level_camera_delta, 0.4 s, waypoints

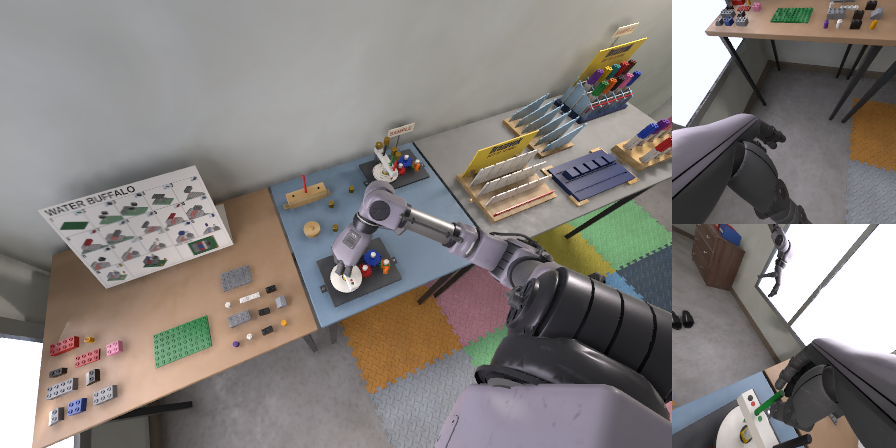R 40 722 278, -5 100 -5, -61 -7 -79, 16, tips 15 31 125, 22 62 126, 5 61 126, -11 41 62, -27 38 56. L -108 803 -346, 54 84 2, 78 -49 -38, 96, tips 15 12 123, 26 -105 124, 5 -106 125, -16 -106 122, -40 -102 103. Base. Head -53 60. Camera 895, 0 87 50, 100 0 0

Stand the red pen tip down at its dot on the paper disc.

R484476539500520500506t500497500i500503500m500505500r500499503l500500503 L500500501 B500500500
